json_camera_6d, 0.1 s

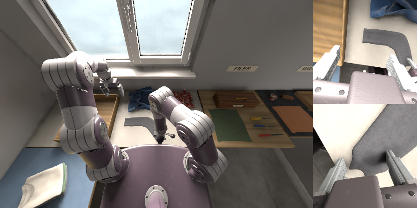R 29 272 827, 0 56 83, 8 -83 56, 80. L -279 -65 702, 0 58 82, 100 0 0, 94. Base. Head 0 55. Camera 1646, 0 -57 -82
{"right": {"position": [0.029, 0.272, 0.827], "rotation": [-0.997, -0.062, 0.046, 0.078, -0.827, 0.557], "gripper": 0.080}, "left": {"position": [-0.279, -0.065, 0.702], "rotation": [0.000, -0.818, 0.576, 1.000, 0.000, 0.000], "gripper": 0.094}, "base": [0.000, 0.000, 0.000], "head": [0.000, 0.958]}

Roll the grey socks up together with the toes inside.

{"right": {"position": [0.029, 0.275, 0.831], "rotation": [-0.997, -0.057, 0.045, 0.072, -0.814, 0.577], "gripper": 0.070}, "left": {"position": [-0.279, -0.065, 0.702], "rotation": [0.000, -0.817, 0.577, 1.000, 0.000, 0.000], "gripper": 0.094}, "base": [0.000, 0.000, 0.000], "head": [0.000, 0.958]}
